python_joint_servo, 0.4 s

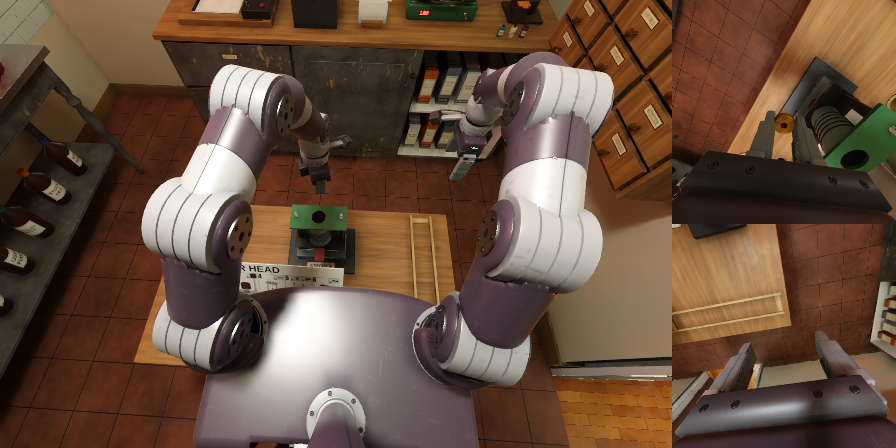R joints 12 32 28 69 0 50 78, 523 -283 312, 0 0 -100, 100 0 0, 83. L joints -15 36 31 79 0 33 126, 484 78 234, 1 0 -100, -93 -36 -1, 26. Torso joints 838. Base. Head 3 63. Camera 7 2 934, 45 2 -89, 5 -100 0
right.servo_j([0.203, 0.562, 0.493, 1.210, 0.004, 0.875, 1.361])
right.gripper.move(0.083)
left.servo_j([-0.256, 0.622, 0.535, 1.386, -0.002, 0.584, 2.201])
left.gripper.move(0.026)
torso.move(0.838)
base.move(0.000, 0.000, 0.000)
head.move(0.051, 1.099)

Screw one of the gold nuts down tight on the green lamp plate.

right.servo_j([0.203, 0.562, 0.494, 1.210, 0.004, 0.874, 1.362])
left.servo_j([-0.366, 0.349, 0.567, 1.619, -0.001, 0.600, 2.410])
left.gripper.move(0.017)
head.move(0.050, 1.097)
